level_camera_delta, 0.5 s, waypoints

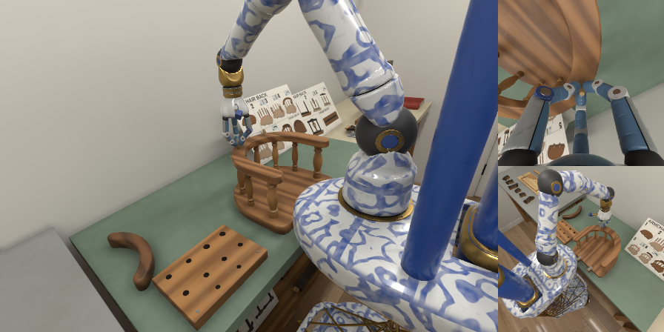R -68 321 782, -2 100 -1, -95 -2 32, 4, tips 0 -10 146, 10 6 145, -8 5 146. Base. Camera 537, -4 47 88, 100 9 0

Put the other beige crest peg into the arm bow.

R501512500500500500502t500499500i501501500m499501500 B500500500
